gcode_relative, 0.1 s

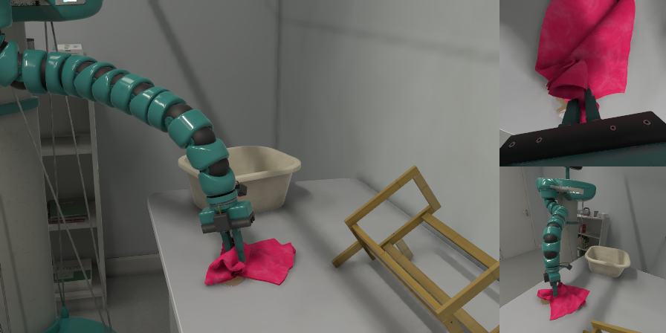R 800 -90 32, 26 3 -96, 92 30 26, 10. Camera 1443 -1121 612, -49 82 -29, 86 51 1

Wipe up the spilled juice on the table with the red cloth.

G91 G1 X9.3 Y-9.0 Z0.3 A-0.5 B0.1 C-0.1 S5.5
